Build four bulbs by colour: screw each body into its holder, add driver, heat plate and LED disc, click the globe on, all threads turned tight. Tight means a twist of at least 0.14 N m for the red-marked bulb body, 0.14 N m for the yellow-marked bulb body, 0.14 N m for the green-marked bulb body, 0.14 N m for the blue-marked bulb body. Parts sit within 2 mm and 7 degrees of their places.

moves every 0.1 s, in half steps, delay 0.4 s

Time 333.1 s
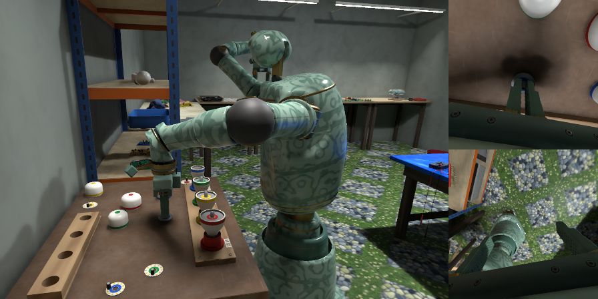C516 R551520638500600500565500576110e496482596 L463596428501600500488500599008e515521382

L531452584502538499500e468462537
L534456587502538499500
L534464587500536500500
L532470588500536500500
L532478585502536499500
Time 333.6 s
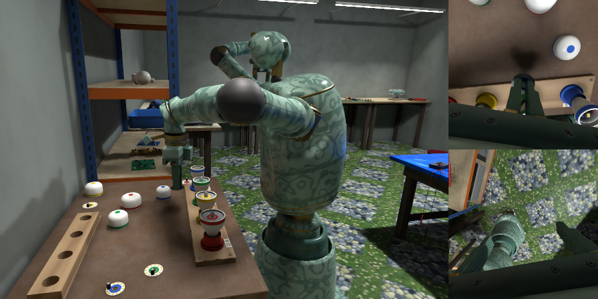C516 R551520639500600500565500576110e496482596 L471580450501600499525501597008e509511388

L528488573502538499500
L522500557502538499500
L514506535503528500500
L506504513501512502500
hold
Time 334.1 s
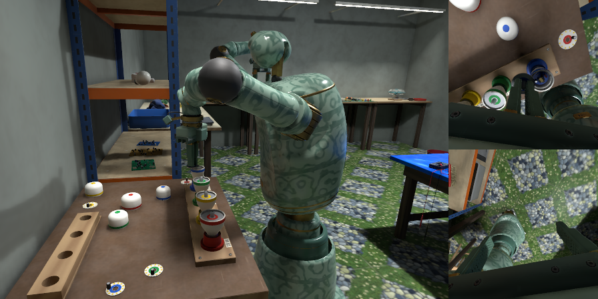C516 R551520639500600500565500576110e496482596 L479574472501600499557501582008e498503403

L502498499500500500500
hold
hold
L500508500
L500516500
L500520500
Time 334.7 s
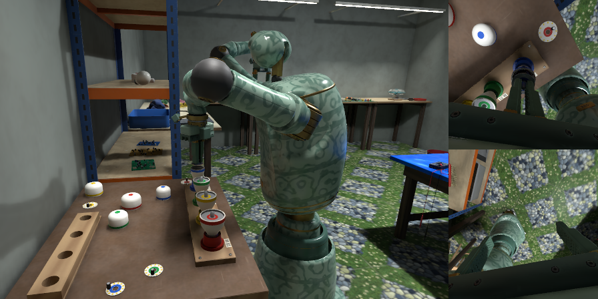C516 R551520639500600500565500576110e496482596 L481574475501600500564500577008e495504406

L500518500
L500514500
L501510502
hold
L502500499
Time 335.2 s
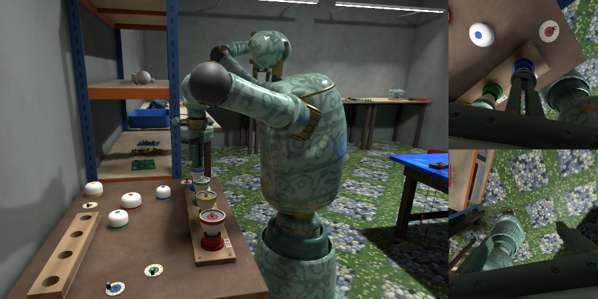C516 R551520639500600500565500576110e496482596 L480578475500600499564500577008e494506406

hold
hold
L500500500500500500510
L500500500500500500506
L500496500
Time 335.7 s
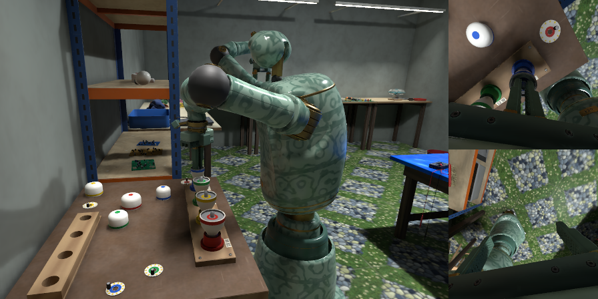C516 R551520639500600500565500576110e496482596 L481580475500600500564500577008e494507406

L500480500
L500466503500502500500
L493470519500516500500
L483482538500530500510
L472500557500536500500
